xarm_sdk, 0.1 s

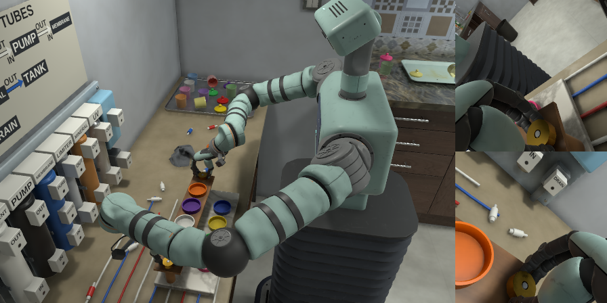R 429 -17 955, 0 1 -100, 97 -24 0, 22, tips 12 22 104, 20 56 105, 5 56 104. L 432 334 955, 0 -1 -100, 95 32 0, 22, tips 13 -22 104, 20 -57 105, 5 -55 105. Base. Camera 173 883 1727, 15 -79 -59, -98 -19 0
right.set_servo_cartesian([428.8, -17.2, 954.7, -180.0, -0.6, 76.0])
right.set_gripper_position(227)
right.move_thumb(11.7, 21.9, 104.2)
right.move_index(20.0, 56.4, 104.9)
right.move_middle(5.1, 55.6, 104.5)
left.set_servo_cartesian([432.1, 334.4, 954.6, -179.8, 0.6, 108.4])
left.set_gripper_position(227)
left.move_thumb(12.7, -21.5, 104.2)
left.move_index(20.2, -56.6, 105.1)
left.move_middle(5.3, -54.8, 105.0)
base.move(0.0, 0.0, 0.0)

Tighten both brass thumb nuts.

right.set_servo_cartesian([429.1, -16.6, 955.0, -180.0, -0.1, 76.6])
right.set_gripper_position(72)
right.move_thumb(13.7, 33.4, 101.2)
right.move_index(19.5, 51.9, 103.9)
right.move_middle(5.1, 52.1, 103.5)
left.set_servo_cartesian([431.1, 336.0, 954.8, -179.9, -0.1, 108.7])
left.set_gripper_position(72)
left.move_thumb(13.2, -31.5, 101.7)
left.move_index(19.7, -52.1, 103.6)
left.move_middle(5.3, -51.3, 103.5)
base.move(0.0, 0.1, 0.0)
